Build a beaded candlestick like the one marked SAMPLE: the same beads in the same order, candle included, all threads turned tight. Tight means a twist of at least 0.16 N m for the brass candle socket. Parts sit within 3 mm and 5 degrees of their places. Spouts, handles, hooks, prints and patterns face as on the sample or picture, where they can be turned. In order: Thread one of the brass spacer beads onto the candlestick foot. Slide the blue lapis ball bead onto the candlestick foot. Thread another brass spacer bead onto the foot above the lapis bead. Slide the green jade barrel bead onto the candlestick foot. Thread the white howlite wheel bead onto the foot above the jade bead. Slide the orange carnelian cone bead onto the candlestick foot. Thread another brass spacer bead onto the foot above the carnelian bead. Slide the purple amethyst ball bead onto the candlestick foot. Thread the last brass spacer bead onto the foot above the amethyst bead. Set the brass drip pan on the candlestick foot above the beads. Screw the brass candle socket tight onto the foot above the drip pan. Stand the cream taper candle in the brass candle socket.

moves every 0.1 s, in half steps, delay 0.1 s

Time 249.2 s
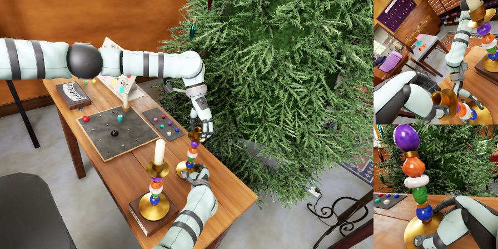C540 R528661375450560563577498563038t521505604i519574606m505537557e497614273 L526611377500600500436500577034t514481605i520435606m506434605e444566382

Rt491502501i494498500 L504500502500494500500t499500499i500501500m500502500
Rm500500502 L503500503502464501500m500503500
Ri494497500 L501500503500428500500t498499500
Rt492505500i495494500 L497500501498406499500e444480561
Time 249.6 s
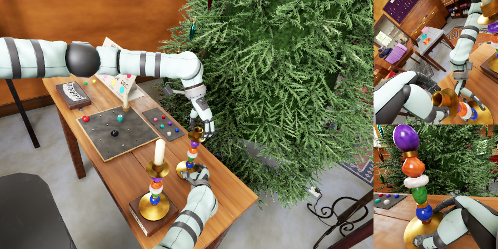C540 R529661375450560563577498564038t522505605i519574606m505537559e497614273 L527612377499600501417499556033t513482604i520436606m506436605e437567389

Rt492510500i495490500m500500499 L497498501498396499500t499498500
Rt492516499i495484499m500500497 L498498499498392499500t501498500
L501498498498390499500t501503500
Ri495484499m500500497 L504498500498390499500
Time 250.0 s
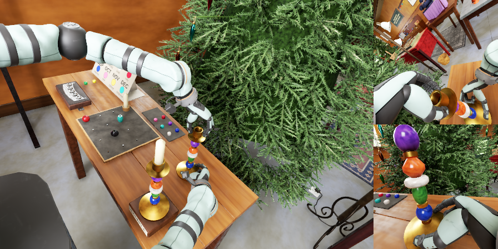C540 R528661375450560563577498564038t522505605i519574606m505537557e497614273 L526612377499600500402499480032t513481604i520436606m506436605e434558394

Rt492514499i495485499 L504498502500392500500t500498500i500504500m500503500
Rt492513499i495486499m500500498 L504498502500398500500t500495500i500506500m500505500
Ri495487499m500500498 L504498502501412498500i500507500m500505500
Rt492512500i495488500m500500498 L502498501502448501500t500496500i500501500m499500500
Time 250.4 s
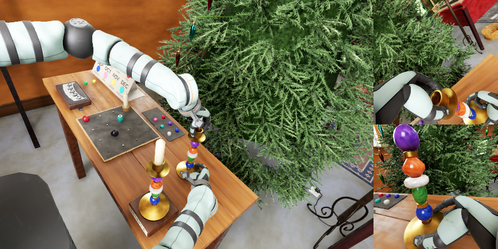C540 R529661375450560563577498564038t522505604i519574606m505537555e497614274 L526611377501600499442500419027t513479605i520441606m506439606e443554385

R494520500493500501500t492510500i495490500m500501498 L500498500501488503500t499500500i500503500m500501500
Rt492508500i495492500m500501499 L499500502499532502500t500496499i499505499m500503499
Rt492507500 L500500504499570502500t501492498i499508498m500506498
Rt492508500m500500501 L500500504498594499500t501490497i499508498m500507498
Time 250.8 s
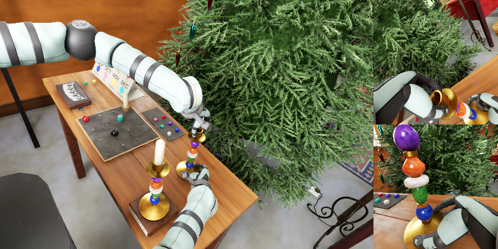C540 R529661375450560563577498563038t521505604i519574606m505538553e497614273 L526611377499600500427499431025t513478604i520442606m505440605e441555388

L500500504498606499500
L500498504500610500500m500505499
L503498503500610500500
L505498504498610499500
